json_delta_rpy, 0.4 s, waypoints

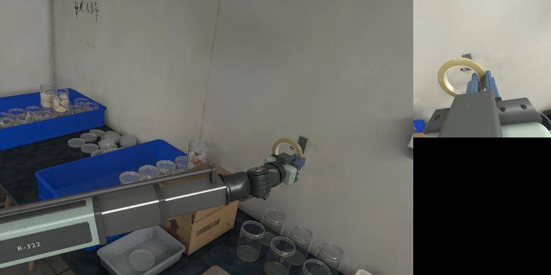R 944 -347 362, 100 0 0, 0 -100 0, 17. Camera -34 -773 852, 70 58 -41, 68 -72 14

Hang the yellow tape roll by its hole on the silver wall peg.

{"arm": {"position": {"x": 49.4, "y": -1.9, "z": -5.0}, "rotation": {"roll": 0.1, "pitch": 0.0, "yaw": 0.0}, "grip": 0.12}}
